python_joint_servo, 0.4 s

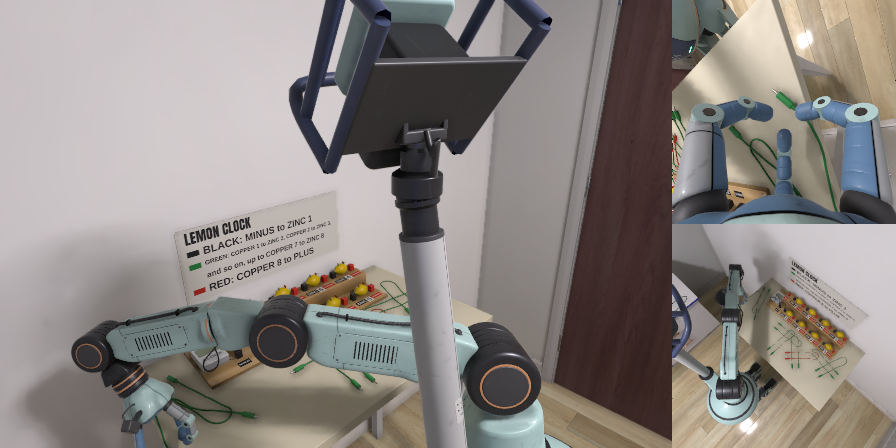R joints -46 67 28 0 109 14, 357 433 39, -44 -29 -85, 70 47 -53, 28, tips 0 -22 133, 20 11 133, -19 11 132. Torso joints 195. Base. Camera -300 563 697, 72 -60 -34, -65 -76 -4
arm.servo_j([-0.800, 1.162, 0.489, -0.002, 1.910, 0.242])
arm.gripper.move(0.028)
arm.move_thumb(0.000, -0.022, 0.133)
arm.move_index(0.020, 0.011, 0.133)
arm.move_middle(-0.019, 0.011, 0.132)
torso.move(0.195)
base.move(0.000, 0.000, 0.000)

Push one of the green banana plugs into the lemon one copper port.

arm.servo_j([-0.804, 1.089, 0.689, -0.004, 1.793, 0.240])
arm.move_thumb(0.000, -0.022, 0.132)
arm.move_middle(-0.020, 0.011, 0.133)
